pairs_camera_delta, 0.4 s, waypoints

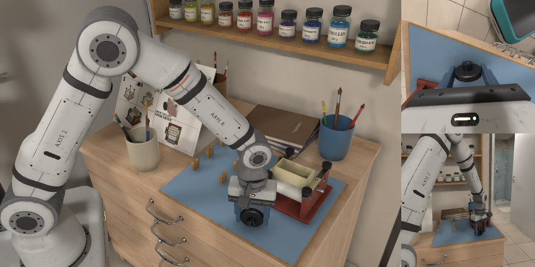R 131 217 879, 7 82 57, -97 -8 24, 58. Camera 722, -7 -82 -57

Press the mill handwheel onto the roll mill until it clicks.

position x=-1 y=-19 z=-13 rotation rx=+0.0 ry=+0.4 rz=+0.3 grip=-10
